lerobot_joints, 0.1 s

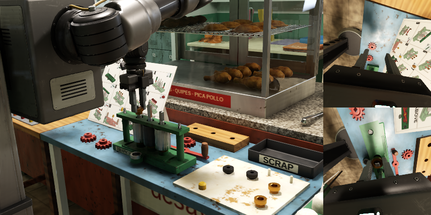R joints 103 -3 -108 107 -68 7 111, 417 9 172, 0 0 -100, 100 -3 0, 29. L joints 120 52 -119 131 -75 11 75, 407 337 241, 0 0 -100, 100 -3 0, 48. Torso joints 800. Base. Camera -442 -908 557, 69 65 -30, 67 -74 -5
{"right_j1.pos": 102.9, "right_j2.pos": -3.0, "right_j3.pos": -108.4, "right_j4.pos": 106.8, "right_j5.pos": -68.3, "right_j6.pos": 6.9, "right_j7.pos": 110.9, "right_grip.pos": 26, "left_j1.pos": 120.1, "left_j2.pos": 51.7, "left_j3.pos": -118.8, "left_j4.pos": 130.9, "left_j5.pos": -74.9, "left_j6.pos": 11.0, "left_j7.pos": 74.5, "left_grip.pos": 44, "t1.pos": 799.5, "forward.pos": 0.0, "left.pos": 0.0, "turn_left.pos": 0.0}

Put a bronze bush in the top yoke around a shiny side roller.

{"right_j1.pos": 101.5, "right_j2.pos": -3.2, "right_j3.pos": -109.3, "right_j4.pos": 106.1, "right_j5.pos": -67.8, "right_j6.pos": 5.7, "right_j7.pos": 110.3, "right_grip.pos": 1, "left_j1.pos": 120.1, "left_j2.pos": 51.7, "left_j3.pos": -118.8, "left_j4.pos": 130.9, "left_j5.pos": -74.9, "left_j6.pos": 11.0, "left_j7.pos": 74.5, "left_grip.pos": 44, "t1.pos": 799.5, "forward.pos": 0.2, "left.pos": 0.0, "turn_left.pos": 0.0}
